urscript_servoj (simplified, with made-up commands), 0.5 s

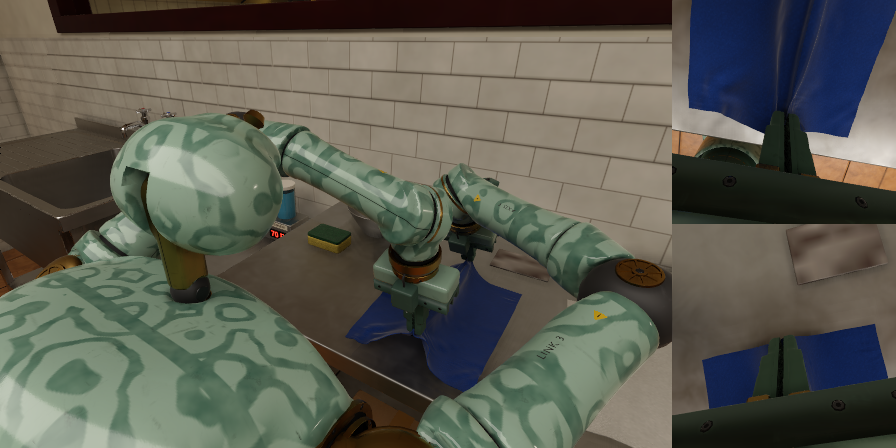R joints 122 29 -96 89 -133 91 -144, 681 -131 966, 54 -1 -84, 0 -100 1, 2. L joints 143 -11 -100 89 143 -90 121, 421 -132 971, 20 -1 -98, -1 -100 1, 3. Torso joints 177. Camera -32 -298 1384, 73 51 -45, 57 -82 -1
right: servoj([2.1238, 0.4982, -1.6703, 1.5532, -2.3143, 1.5914, -2.5126])
right: rq_move(250)
left: servoj([2.5031, -0.1933, -1.7488, 1.5583, 2.4871, -1.5787, 2.1171])
left: rq_move(249)
set_torso([0.177])

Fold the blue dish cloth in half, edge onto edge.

right: servoj([2.2917, 0.5722, -1.6237, 1.5050, -2.2437, 1.6597, -2.6957])
right: rq_move(247)
left: servoj([2.5618, -0.3495, -1.5525, 1.1079, 2.7272, -2.0110, 2.1463])
left: rq_move(242)
